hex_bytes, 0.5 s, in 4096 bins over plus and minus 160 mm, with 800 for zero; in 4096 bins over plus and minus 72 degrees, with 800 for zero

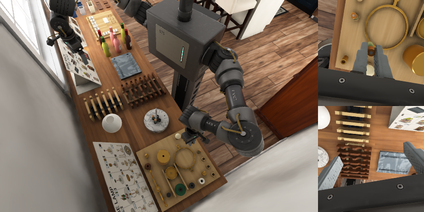R -426 661 675, 0 100 0, -72 0 69, 110. L 188 930 283, 10 98 -19, -87 0 -50, 13. Base. Camera 1079, 0 87 49, 100 0 0

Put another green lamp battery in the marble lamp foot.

8008008008008008000002639FC6ED7917FDA0BFFC800800800
